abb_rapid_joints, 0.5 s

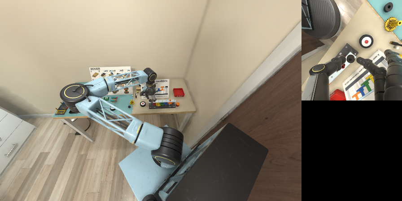R joints -33 75 -90 129 -101 -80 83, 489 -232 910, 0 0 -100, 100 3 0, 31, tips 0 -29 176, 30 101 173, 0 25 177, -30 100 174. Torso joints 488. Base. Camera 0 155 1635, 50 -41 -77, -63 -78 0
MoveAbsJ [-33.0,75.4,-89.8,129.3,-101.1,-80.4,83.1], vmax, fine, tool0;
g_MoveTo 30.9;
Set_thumb [0.0,-29.5,175.8];
Set_index [30.3,101.5,173.3];
Set_middle [0.0,24.7,177.2];
Set_ring [-30.3,100.2,173.5];
Set_torso [487.6];
Set_base [0.0,0.0,0.0];

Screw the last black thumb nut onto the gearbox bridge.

MoveAbsJ [-33.3,71.5,-88.4,129.3,-103.4,-76.8,45.3], vmax, fine, tool0;
g_MoveTo 35.6;
Set_thumb [0.0,-31.2,175.9];
Set_index [30.3,123.4,157.7];
Set_middle [0.0,28.0,178.2];
Set_ring [-30.3,123.9,157.2];
